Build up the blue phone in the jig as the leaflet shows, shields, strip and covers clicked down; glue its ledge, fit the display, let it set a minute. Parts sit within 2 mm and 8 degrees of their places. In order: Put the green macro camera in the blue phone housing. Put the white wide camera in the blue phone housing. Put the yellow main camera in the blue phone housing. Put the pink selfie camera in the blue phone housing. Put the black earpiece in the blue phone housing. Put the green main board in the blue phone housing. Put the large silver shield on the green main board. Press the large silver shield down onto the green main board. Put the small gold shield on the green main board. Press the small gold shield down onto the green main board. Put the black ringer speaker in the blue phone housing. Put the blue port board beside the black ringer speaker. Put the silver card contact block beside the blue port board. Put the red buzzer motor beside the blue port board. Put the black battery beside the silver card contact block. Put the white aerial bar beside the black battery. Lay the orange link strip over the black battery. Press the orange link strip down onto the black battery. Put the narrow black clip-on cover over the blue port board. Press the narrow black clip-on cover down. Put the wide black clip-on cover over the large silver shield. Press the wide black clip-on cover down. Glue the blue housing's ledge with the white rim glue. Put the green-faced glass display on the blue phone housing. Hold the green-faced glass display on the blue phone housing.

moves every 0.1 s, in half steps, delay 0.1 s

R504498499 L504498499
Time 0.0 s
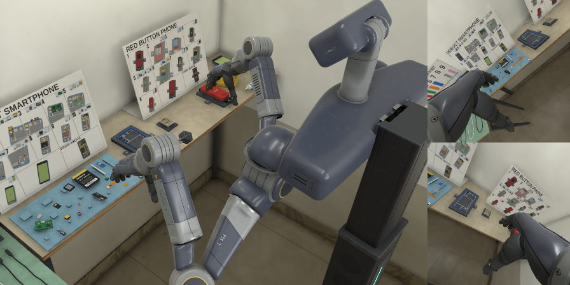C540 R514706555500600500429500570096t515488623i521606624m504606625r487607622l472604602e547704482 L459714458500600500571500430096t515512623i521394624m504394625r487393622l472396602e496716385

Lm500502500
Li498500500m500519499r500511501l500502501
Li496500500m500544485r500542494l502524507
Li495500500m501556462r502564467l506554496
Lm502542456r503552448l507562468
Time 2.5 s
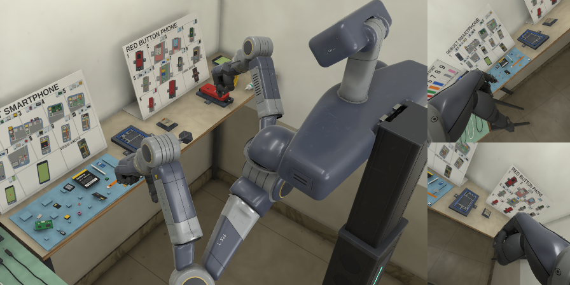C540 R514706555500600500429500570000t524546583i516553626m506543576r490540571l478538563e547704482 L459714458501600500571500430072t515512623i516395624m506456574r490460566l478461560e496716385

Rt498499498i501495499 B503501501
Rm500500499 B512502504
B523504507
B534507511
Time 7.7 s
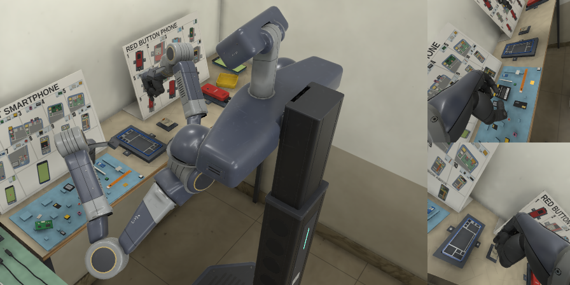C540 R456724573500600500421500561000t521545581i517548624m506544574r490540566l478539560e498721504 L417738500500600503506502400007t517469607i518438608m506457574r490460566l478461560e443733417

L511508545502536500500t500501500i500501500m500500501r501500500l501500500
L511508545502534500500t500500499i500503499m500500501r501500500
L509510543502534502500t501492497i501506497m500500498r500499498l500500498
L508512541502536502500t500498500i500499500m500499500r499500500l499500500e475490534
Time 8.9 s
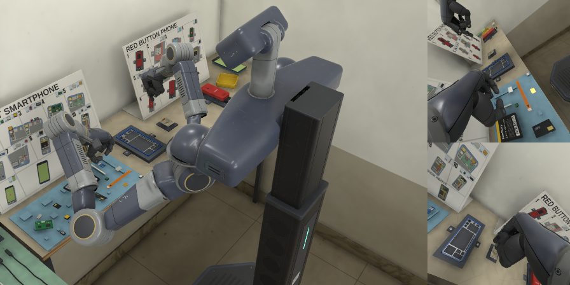C540 R456724573500600500421500561000t521545581i517548624m506544574r490540566l478539560e498721504 L420747520502600504447504415004t517467606i518439607m506457575r490460566l478461560e432730436

hold
hold
R504498501
L504498501
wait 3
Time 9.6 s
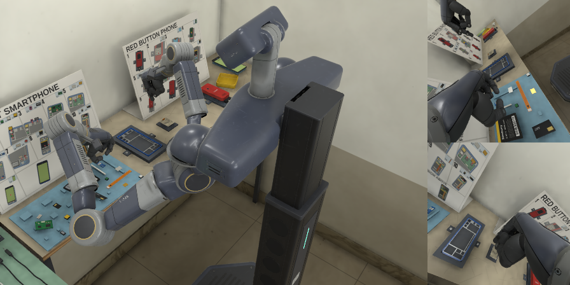C540 R456723573500600500421500561000t521545581i517548624m506544574r490540566l478539560e498721504 L421747520502600504447505415004t517467606i518439607m506457575r490460566l478461560e432730436

R504498501
R501496504500500502500
R498488510503500506500e494504513
R495480517505500509500e492510524
R492474524506502513500e490512530
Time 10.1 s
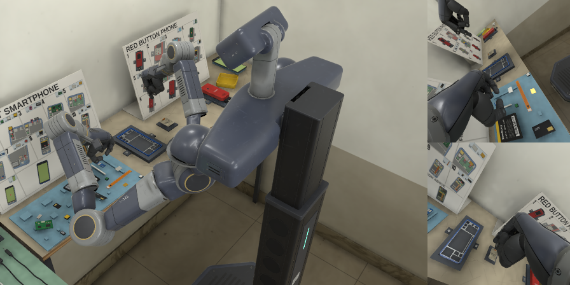C540 R455722575498600502421497561000t521545581i517548624m506544574r490540566l478539560e497721505 L421747520502600504447505415004t517467606i518439607m506457575r490460566l478461560e432730436

R486466528506502515500e488512538
R485460531509500519500e487516547
R483456533513498520500e490522552
R483452535515496520500e491524562
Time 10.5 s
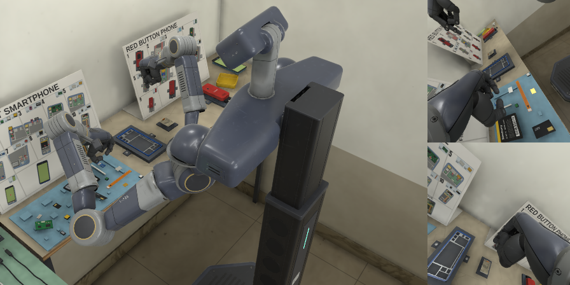C540 R451714581486599508422484561000t521545581i517548624m506544574r490540566l478539560e495724513 L421747520502600504447505415004t517467606i518439607m506457575r490460566l478461560e432730436

R483450533515494520500e493524572
R484450529515492520500e496526578 L504498499
R486454524517490520500e503530583
R485462521517486518500e512532587
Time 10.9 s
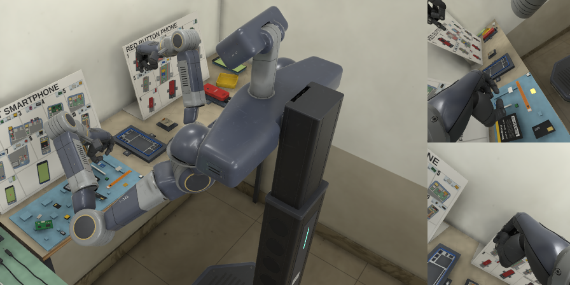C540 R446703588471594519423466554000t521545581i517548624m506544574r490540566l478539560e493729528 L421747520502600504447505415004t517467606i518439607m506457575r490460566l478461560e432730436

R486472514516482512500e518532590
R487486508515480508500e526530591
R488502504512480502500e536532591
R494516501510478498500e544530590
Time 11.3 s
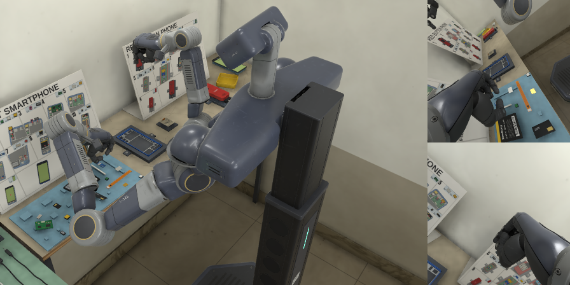C540 R442698591462589525420455538000t521545581i517548624m506544574r490540566l478539560e497736547 L421746520502600504447505415004t517467606i518439607m506457575r490460566l478461560e432730435

R500528500509476493500e550528587
R507538505507478491500e555524582
R514544512506480487500e561520580
R523548519506482485500e566514575
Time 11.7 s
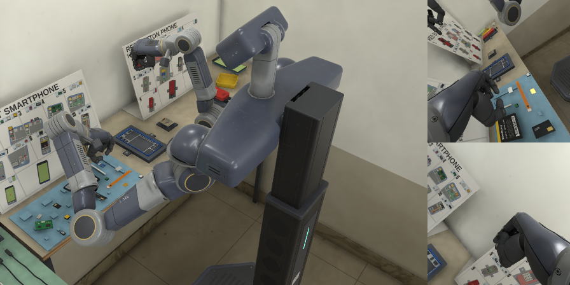C540 R442705591464590525412458522000t521545581i517548624m506544574r490540566l478539560e507741566 L421747520502600504447505415004t517467606i518439607m506457575r490460566l478461560e432730435

R530550524506484485500e569510568
R535550527503486483500e570508562
R539552528501486484500e571504556
R543556528499488482500e574504547
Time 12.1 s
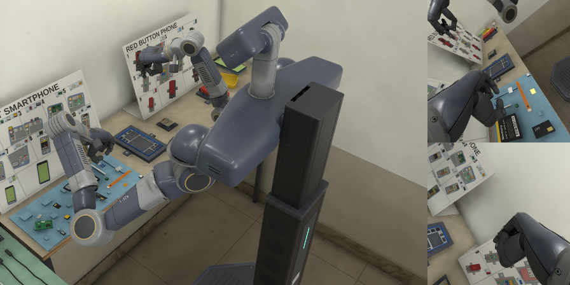C540 R448717597472593525405469510000t521545581i517548624m506544574r490540566l478539560e522744581 L421746520502600504447505415004t517467606i518439607m506457575r490460566l478461560e432730435

R546558525497488482500e575504541
R548558521495490483500e574502533
R551558516493492483500e573502527
R552556512490492485500e570502520
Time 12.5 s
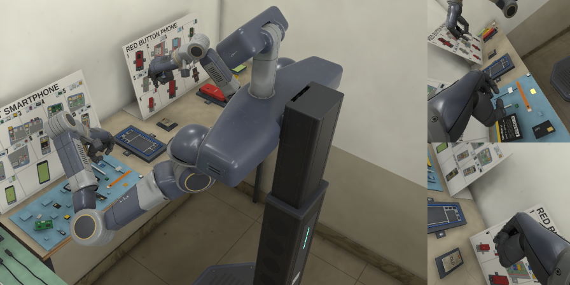C540 R458730602483596522402482502000t521545581i517548624m506544574r490540566l478539560e538745590 L421746520502600504447505415004t517467606i518439607m506457575r490460566l478461560e432730435

R550554508488492486500e565502514
R548550507488494486500e560500509
R547546503488496488500e556500506
R544542499486496490500e551500502
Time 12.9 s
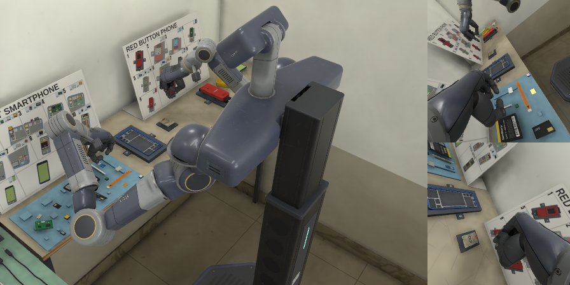C540 R471743603493599511400494498000t521545581i517548624m506544574r490540566l478539560e556746594 L421746520502600504447505415004t517467606i518439607m506457575r490460566l478461560e432730435

R538534496487498492500e543500501
R534528497489498494500e534500499
R528524496491498495500e528500498
R522518497493500495500e522498499
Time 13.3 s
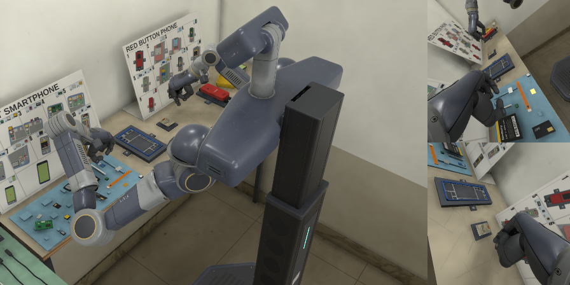C540 R477750603498600504400498497000t521545581i517548624m506544574r490540566l478539560e563746593 L421746520502600504447504415004t517467606i518439607m506457575r490460566l478461560e432730435

R516512496495500497500e514498500
R512506496496500499500e508498501
hold
hold
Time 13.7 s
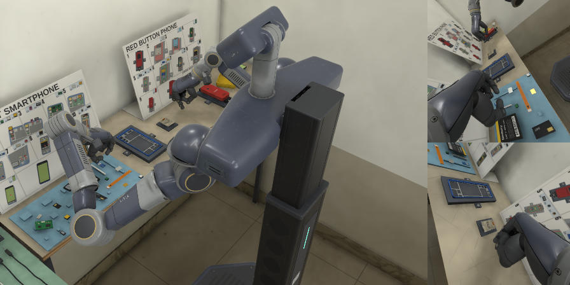C540 R480752602500600500400500497000t521545581i517548624m506544574r490540566l478539560e567746593 L421746520502600504447504415004t517467606i518439607m506457575r490460566l478461560e432730436

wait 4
R502498498
hold
hold
L500520500
L500542500
L500564498
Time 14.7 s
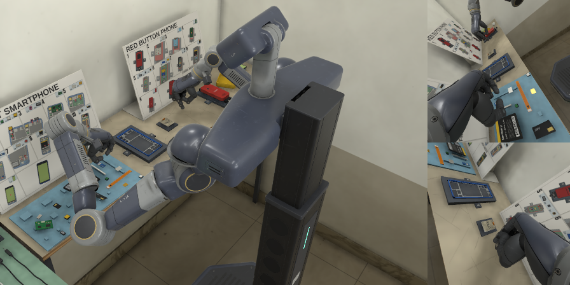C540 R480752602500600500400500497000t521545581i517548624m506544574r490540566l478539560e567746593 L421748520502600504447504415004t517467606i518439607m506457575r490460566l478461560e432731435

L500576498e525532494
L500566500e521526495
L500546500500498500500e514518498
L500524498
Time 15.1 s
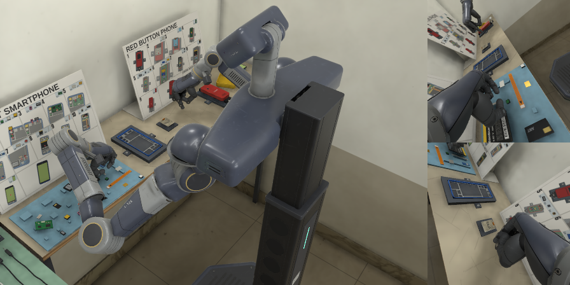C540 R480752602500600500400500497000t521545581i517548624m506544574r490540566l478539560e567746593 L420763520502600504447505415004t517467606i518439607m506457575r490460566l478461560e437738435

hold
hold
hold
hold
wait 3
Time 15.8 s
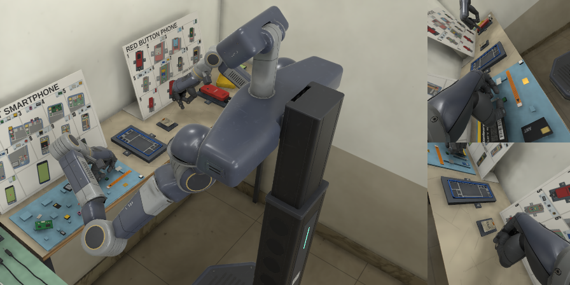C540 R480752602500600500400500497000t521545581i517548624m506544574r490540566l478539560e567746593 L420766520502600504448505415004t517467606i518439607m506457575r490460566l478461560e438739434

L504506497502502500500
L505514495502504500500
L505518495
L506516497
L504512497
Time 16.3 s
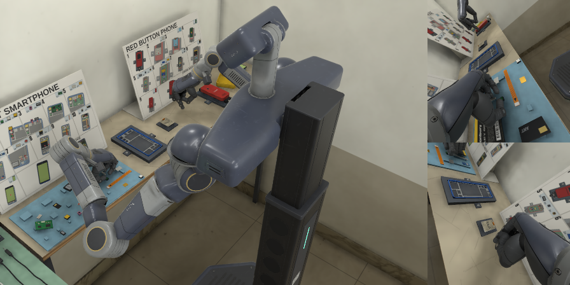C540 R480752602500600500400500497000t521545581i517548624m506544574r490540566l478539560e567746593 L421768519503600505447505416004t517467606i518439607m506457575r490460566l478461560e439740434

L502508498
hold
hold
Lt500496500i500504501
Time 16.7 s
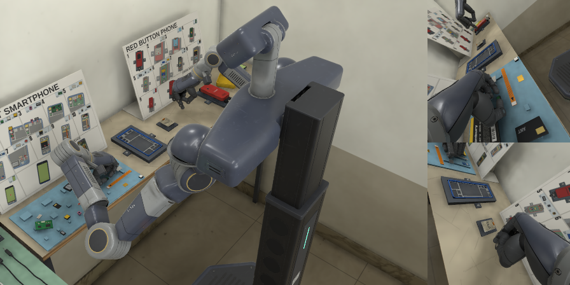C540 R480752602500600500400500497000t521545581i517548624m506544574r490540566l478539560e567746593 L421771519503600505447505416004t517467606i518439607m506457575r490460566l478461560e440742434

Lt500495500
Li500505500
Li501506500
Lt500501499i500502498m500500499
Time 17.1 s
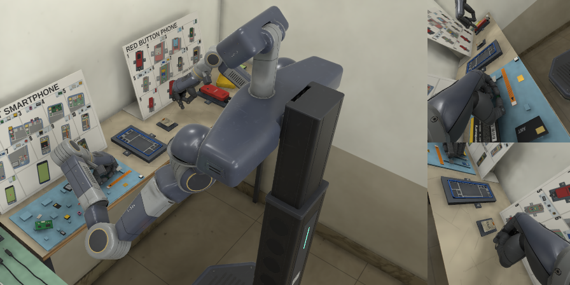C540 R480752602500600500400500497000t521545581i517548624m506544574r490540566l478539560e567746593 L421770519503600505447505416000t517463607i518442609m506457575r490460566l478461560e440741434

Lt501499497i501504497m500500497r500500497l501500498
hold
L502496500t501496498i501504499m500500497r500500497l501500497
L502490500m500500497r500500497
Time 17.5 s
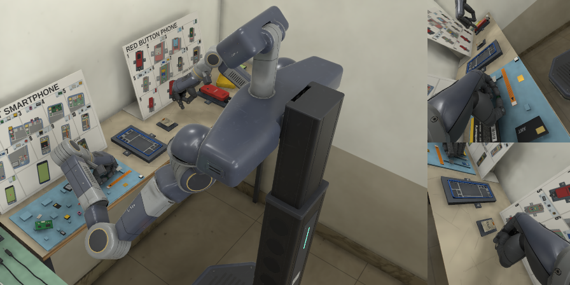C540 R480752602500600500400500497000t521545581i517548624m506544574r490540566l478539560e567746593 L421770519503600505447505416000t518465606i519444607m506456572r490460564l479461558e440741434

L502482500m500500497l501500497
L502480498m500500497r500500497
hold
L502496500m500500497r500499497l500499498
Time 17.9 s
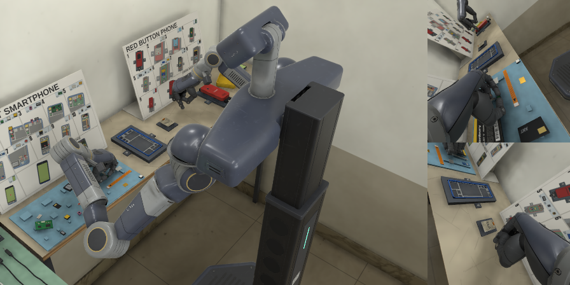C540 R480752602500600500400500497000t521545581i517548624m506544574r490540566l478539560e567746593 L421768519503600505447505416000t518465606i519444608m506456569r490460561l479461555e439740434

hold
hold
L504490512500486500500m500499498r500499499l500499499
L506482525500472498500
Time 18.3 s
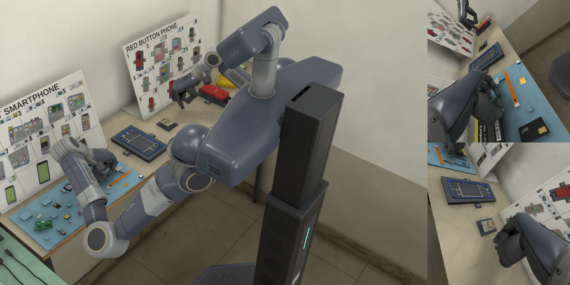C540 R480752602500600500400500497000t521545581i517548624m506544574r490540566l478539560e567746593 L421767519503600505447505416000t518465606i519444608m506456566r490459558l479460553e439740434

L509484535500466498500
L510488537500464498500e499502506
L510492537500462500500
L510496537500464500500
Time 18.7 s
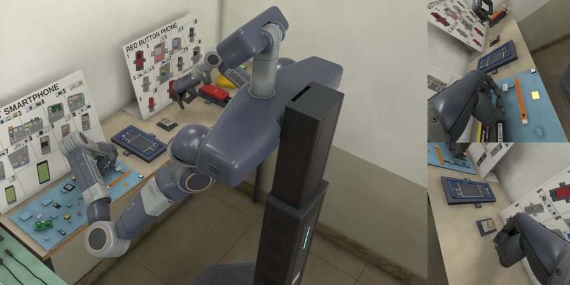C540 R480752602500600500400500497000t521545581i517548624m506544574r490540566l478539560e567746593 L422764526503600505468505405000t518465606i519444608m506455564r490459558l479459552e439741435

L510498539502464498500
L510498539502464498500
L510498539500464500500
L510498539500464500500
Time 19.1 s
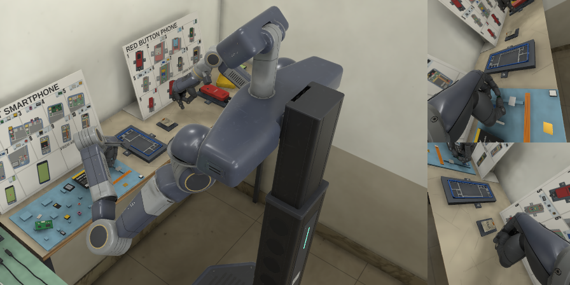C540 R480752602500600500400500497000t521545581i517548624m506544574r490540566l478539560e567746593 L424764535503600505495506400000t518465606i519444608m506455564r490459558l479459552e440743438

L510498539502462498500
L510498539502464498500
L510498539502464500500e493500533
L510496539502464500500
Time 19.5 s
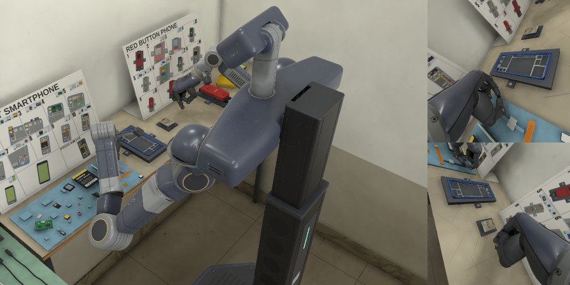C540 R480752602500600500400500497000t521545581i517548624m506544574r490540566l478539560e567746593 L426764544503600506523505403000t518465606i519444608m506455564r490459558l479459552e440745445

L510496539502464500500
L508498539502462498500
L508498539500462498500
L510498539500464498500
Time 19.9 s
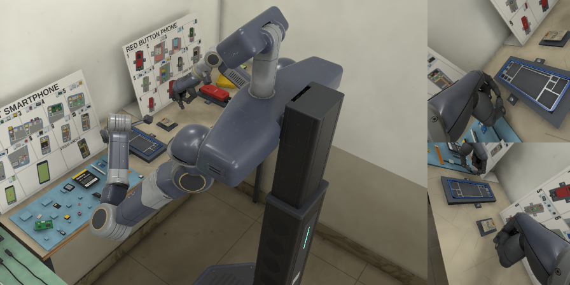C540 R480752602500600500400500497000t521545581i517548624m506544574r490540566l478539560e567746593 L427763553502600508549506413000t518465606i519444608m506455564r490459558l479459552e439745454

L510498539500464500500
L510498537502464500500
L509498535502466500500e501486557
L509498533500470498500e500484553
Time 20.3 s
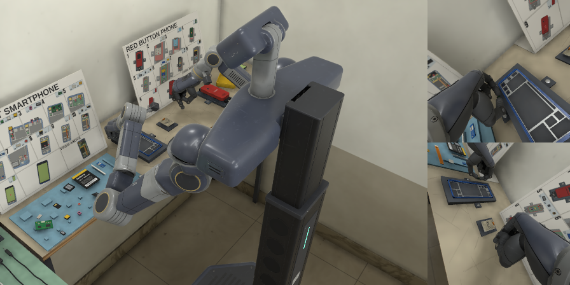C540 R480752602500600500400500497000t521545581i517548624m506544574r490540566l478539560e567746593 L429763562501600508570505429000t518465606i519444608m506455564r490459558l479459552e439744466

R500500498 L505504519500480500500e503492532
L503510504
L502512498
L499510496
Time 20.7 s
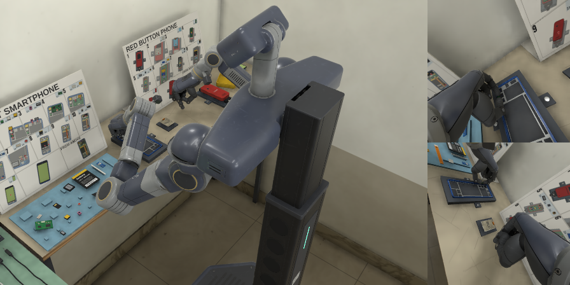C540 R480752602500600500400500497000t521545581i517548624m506544574r490540566l478539560e567746593 L430764567500600508580505441000t518465606i519444608m506455564r490459558l479459552e439742473

hold
hold
hold
L502508500
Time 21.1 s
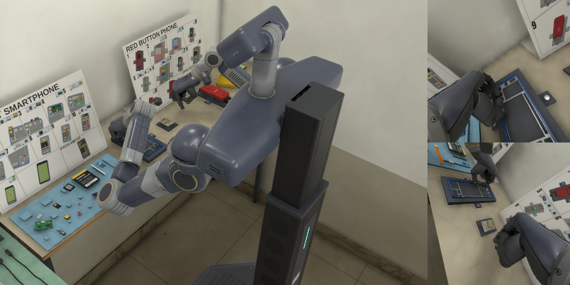C540 R480752602500600500400500497000t521545581i517548624m506544574r490540566l478539560e567746593 L430766566500600508580505441000t518465606i519444608m506455564r490459558l479459552e440743473

L500518500
L500514500
Lt500497499i500503498r500499499
Lt500499500i500501500r500499500
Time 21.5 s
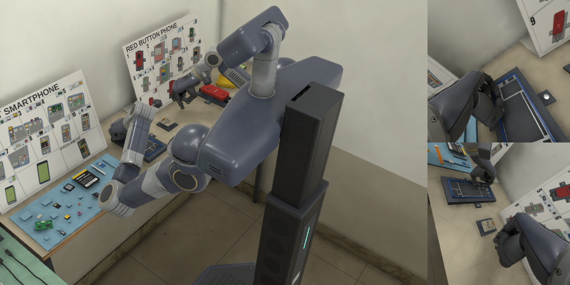C540 R480752602500600500400500497000t521545581i517548624m506544574r490540566l478539560e567746593 L430768567500600508580505441000t518465606i519444608m506455564r490459558l479459552e441744472

Lt500501500i500499500r500501500
Lt500502500i500497500r500501500
Lt500504501
Lt500501500i499496500m500501504r500500502l500501502
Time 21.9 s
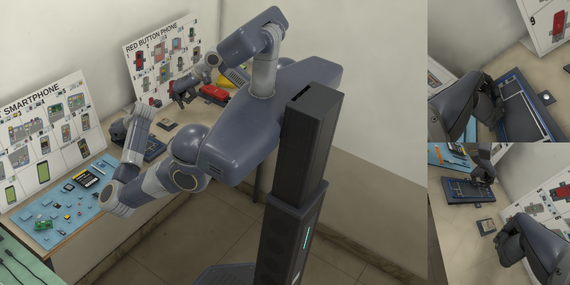C540 R480752602500600500400500497000t521545581i517548624m506544574r490540566l478539560e567746593 L430768567500600508580505441001t518465606i519443608m506455564r490459558l479459552e441744472

L502498498t500502500i499496500m500500506r500502503l501502503
L502490498m500501507r500501506l500502505
R497498494 L503480493t500499500i500500499m500500506
R481500485 L510480474t500499500i500501500m500501503l500500503
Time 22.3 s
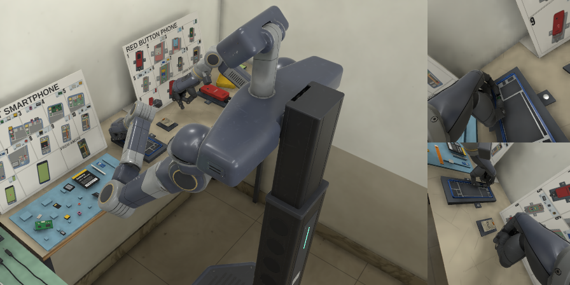C540 R480752602500600500400500497000t521545581i517548624m506544574r490540566l478539560e567746593 L430767567500600508580505441006t518468606i518438608m506456571r491460562l479461556e440743473

R459502470 L519484451498500498500i500501500m500500502r500500502
R434504454 L529492425496500499500r500500502l501500502e505518455
R418506444502498500500 L536496407496500501500e513526439
R412508441 L541500399496500501500m500500501l500500501e524532432
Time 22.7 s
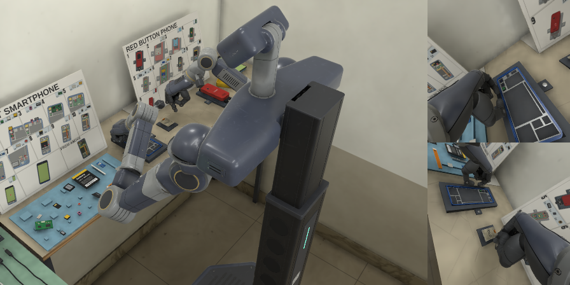C540 R469753595500600500400500497000t521545581i517548624m506544574r490540566l478539560e557744595 L435764555500600506580504441004t518467606i518439608m507457573r491460565l479461559e442748463

R412510441 L543500396494502501500e532532432
R412512441 L543500398492502501500e536530432
R412514441 L542502402e540526433
R412516443 L534504420494500501500
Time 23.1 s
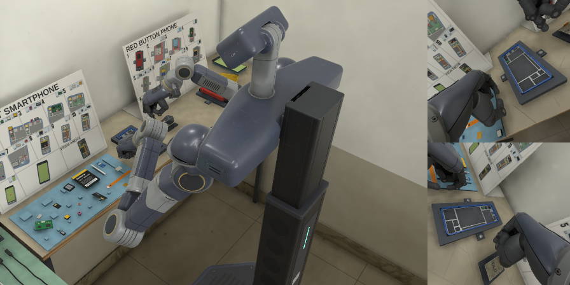C540 R452755584501600500400501496000t521545581i517548624m506544574r490540566l478539560e545742596 L443764535499600504580503440004t518467606i518439608m507457574r490460566l479461560e448753451

R416516444 L523508442
R432512456 L513506470
R453508469
R477504485
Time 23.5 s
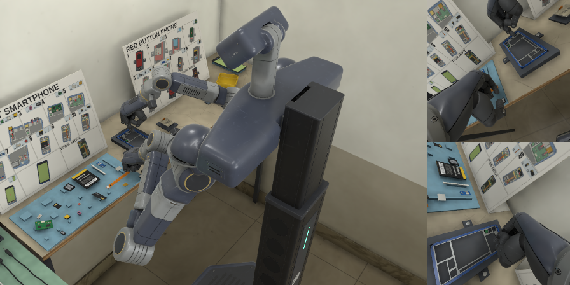C540 R434759572501600500400501496000t521545581i517548624m506544574r490540566l478539560e529738592 L448765523499600502580502440004t518467606i518439608m507457574r490460566l479461560e455757441

hold
hold
hold
R502508490 L502508500500502500500
